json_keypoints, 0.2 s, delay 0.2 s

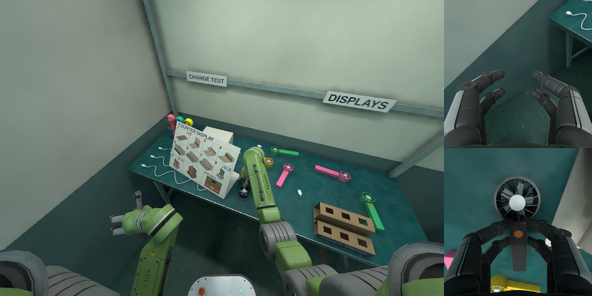R 562 -151 35, 8 -2 -100, 44 90 2, 23, tips 19 -19 145, 18 20 146, -18 20 146, -18 -19 146. L 322 340 210, 28 77 -58, 59 -61 -53, 45, tips 18 30 147, 18 -31 147, -18 -31 147, -18 31 147. Base. Camera 114 -1 765, 71 -1 -70, -2 -100 0
{"right": {"points": [552.2, -148.6, 155.0, 552.9, -170.5, 35.1, 571.6, -131.8, 35.9], "thumb": [18.8, -19.0, 145.5], "index": [18.4, 20.0, 146.0], "middle": [-18.4, 20.2, 145.6], "ring": [-18.4, -18.9, 145.6]}, "left": {"points": [288.4, 247.3, 279.3, 340.7, 319.8, 192.9, 302.6, 359.3, 227.3], "thumb": [18.4, 30.2, 146.8], "index": [18.4, -30.6, 146.7], "middle": [-18.4, -31.0, 146.8], "ring": [-18.4, 30.5, 146.5]}, "base": [0.0, 0.0, 0.000]}

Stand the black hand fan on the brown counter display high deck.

{"right": {"points": [514.5, -235.4, 198.6, 531.2, -219.2, 80.1, 549.2, -199.1, 88.7], "thumb": [18.7, 12.4, 128.3], "index": [18.4, -24.7, 117.6], "middle": [-18.4, -23.2, 118.2], "ring": [-18.4, 24.8, 117.5]}, "left": {"points": [288.1, 247.0, 279.5, 340.4, 319.4, 193.1, 302.4, 359.0, 227.5], "thumb": [18.4, 30.3, 146.9], "index": [18.4, -30.4, 147.0], "middle": [-18.4, -31.4, 147.2], "ring": [-18.4, 30.4, 146.6]}, "base": [0.0, -0.2, 0.000]}
